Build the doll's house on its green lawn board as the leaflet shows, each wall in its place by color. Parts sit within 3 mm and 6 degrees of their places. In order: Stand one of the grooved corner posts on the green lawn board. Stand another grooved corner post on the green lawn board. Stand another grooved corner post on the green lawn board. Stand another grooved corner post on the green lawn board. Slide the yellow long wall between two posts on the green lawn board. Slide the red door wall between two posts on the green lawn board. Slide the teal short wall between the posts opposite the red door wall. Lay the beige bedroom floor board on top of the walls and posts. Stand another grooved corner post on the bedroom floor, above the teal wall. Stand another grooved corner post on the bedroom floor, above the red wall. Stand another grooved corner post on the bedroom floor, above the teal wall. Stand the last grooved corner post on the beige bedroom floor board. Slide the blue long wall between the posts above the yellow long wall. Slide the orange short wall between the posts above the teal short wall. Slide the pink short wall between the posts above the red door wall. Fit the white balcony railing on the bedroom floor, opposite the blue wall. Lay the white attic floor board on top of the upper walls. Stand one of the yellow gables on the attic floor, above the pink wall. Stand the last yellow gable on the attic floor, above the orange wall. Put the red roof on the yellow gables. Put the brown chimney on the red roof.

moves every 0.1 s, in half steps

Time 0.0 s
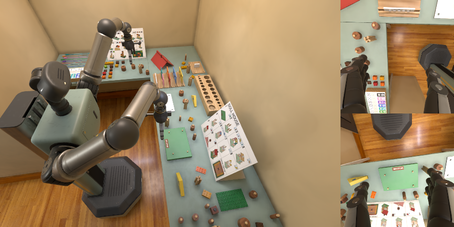C551 R489695389500600500490500600126t500425645i523574647m500574647r477574647e462607320 L423687557499600500510500400126t500576645i523426647m500426647r477426647e415596478

R499498497 L499498497
R499496497 L499494497
R497488497e500490504 L497486497e501490503
R496476499e501478503 L497474497e501478503
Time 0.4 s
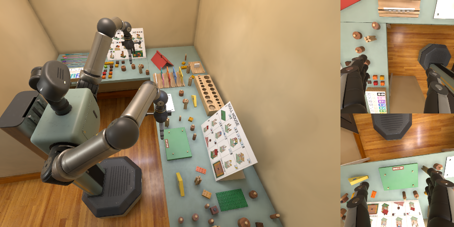C551 R489693389500600499490501600126t500425645i523574647m500574647r477574647e462606320 L423685557499600500510500400126t500576645i523426647m500426647r477426647e415595478

R497464497e500466504 L499462497e501468503
R497456497e500460504 L499454497e499462504
R499446497e498454506 L499446497e497458501
R499448497e498458506 L497448497e499460502
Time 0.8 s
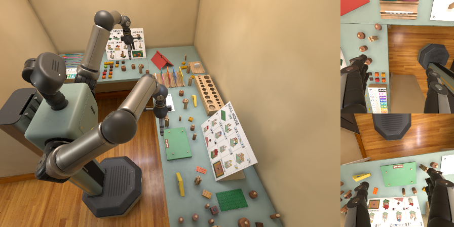C551 R489683389500600500490500600126t500425645i523574647m500574647r477574647e461597320 L423675557499600500510500400126t500576645i523426647m500426647r477426647e415586478

R496456499e500460504 L497454497e499462502
R498458499e500460504 L499458497e500462504
R499458497e500460504 L499458497e500462504
R499456497e500460504 L496456499e500462504
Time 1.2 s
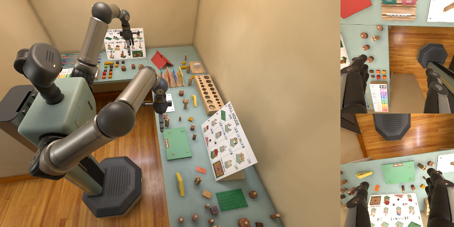C551 R489675390500600500490500600126t500425645i523574647m500574647r477574647e461588320 L423667557499600500510500400126t500576645i523426647m500426647r477426647e415577478

R497458497e500460504 L497458497e500462504
R497458497e500462504 L497458497e501462503
R497462497e502464505 L497460497e501464503
R499460497e502462505 L499458497e500464504
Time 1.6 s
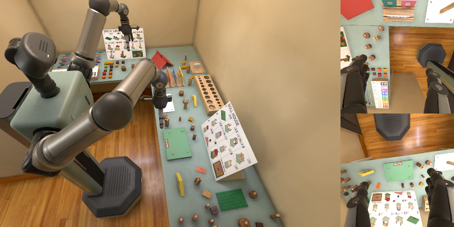C551 R489666389500600500490500600126t500425645i523574647m500574647r477574647e461579320 L423658557499600500510500400126t500576645i523426647m500426647r477426647e415568478

R499456497e500460504 L499456497e500462504
R497458497e500460504 L497456497e501462503
R496460499e500462504 L497458497e501462503
R497458497e500462504 L497456497e500462504
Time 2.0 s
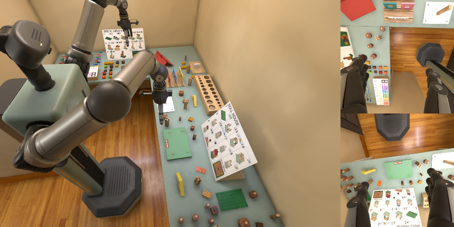C551 R489656390500600500490500600126t500425645i523574647m500574647r477574647e461570320 L423648557499600500510500400126t500576645i523426647m500426647r477426647e415559478

R499456497e500462504 L499456497e500462504
R499460497e502462505 L499458497e500462504
R497468497e504464506 L497468497e504466506
R497478497e504474506 L497478497e506476507
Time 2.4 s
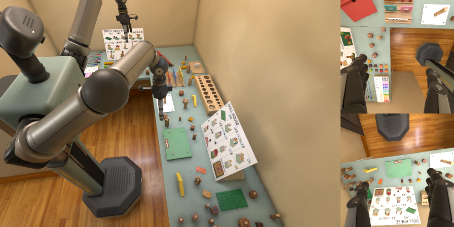C551 R489648389500600500490500600126t500425645i523574647m500574647r477574647e462561320 L423640557499600500510500400126t500576645i523426647m500426647r477426647e415550478

hold
hold
hold
hold
hold
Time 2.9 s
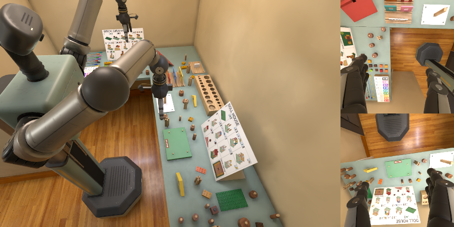C551 R489648389500600500490501600126t500425645i523574647m500574647r477574647e462560320 L423640557499600500510500400126t500576645i523426647m500426647r477426647e415549478

hold
Ri500504498r500504498
Ri500513494r500513494
Ri500518490r500518490
Ri500523485r500523485
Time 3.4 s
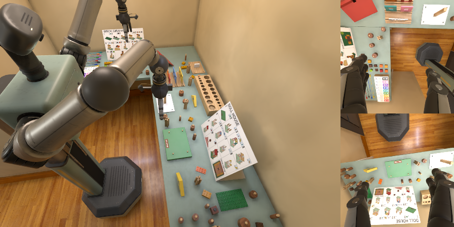C551 R489648389500600500490501600126t500425645i523585642m500574647r477585642e462559320 L423640557499600500510500400126t500576645i523426647m500426647r477426647e415549478

Ri500516489r500516489
Ri500511492r500511492
hold
hold
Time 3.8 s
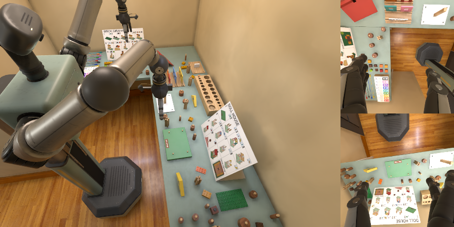C551 R489648389500600500490501600126t500424645i523602630m500574647r477602630e462559320 L423640557499600500510500400126t500576645i523426647m500426647r477426647e415549478

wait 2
L497498497500498500500
L494498498501496503500
L494500498501496503500
L494500498501494503500
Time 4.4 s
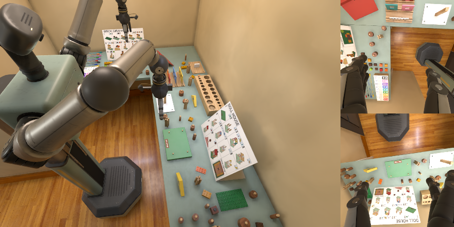C551 R489648389500600500490501600126t500424645i523602629m500574647r477602629e462559320 L422640557498600500511500401126t500576645i523426647m500426647r477426647e416549478

L492500499500492504500
L490502498502490507500
L488502498502488507500
L488502498502486507500e518514503
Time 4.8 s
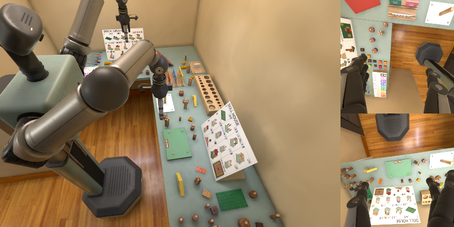C551 R489648389500600500490500600126t500424645i523602629m500574647r477602629e462559320 L421641558493600500519502402126t500576645i523426647m500426647r477426647e418549477

L487504499502484507500e522516504
L485504499503482510500e520514503
L484504498504482512500e519514501
L483504500504480512500e523518500
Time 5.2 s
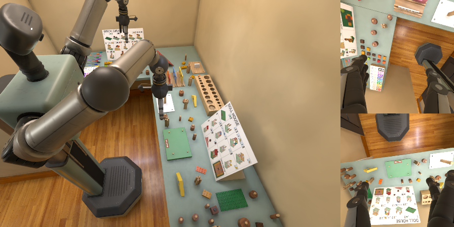C551 R489648389500600500490501600126t500424645i523602629m500574647r477602629e462560320 L418642558486599501531506405126t500576645i523426647m500426647r477426647e422552477

L483504500506478513500e523518502
L481506499506476513500e525520501
L479506499508476514500e525522501
L479504499510474514500e528522500
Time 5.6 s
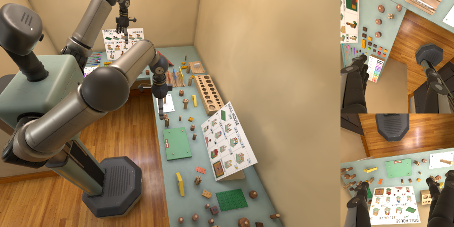C551 R489648389500600500490500600126t500424645i523602629m500574647r477602629e462559320 L414644559476597502547514413126t500576645i523426647m500426647r477426647e428556477

L479504499509472516500e528524500
L478502500511472517500e529528502
L477502500513470518500e530530501
L477502500514470518500e530532499
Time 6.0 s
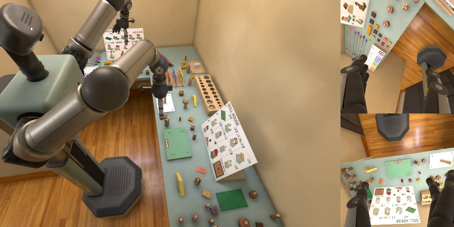C551 R489648389500600500490500600126t500424645i523602629m500574647r477602629e462559320 L409645559463593503562527426126t500576645i523426647m500426647r477426647e434561476

L477504500516468519500e530534499
L477502500519468518500e530536499
L477500500521468519500e533540498
L475500499522468521500e533544498
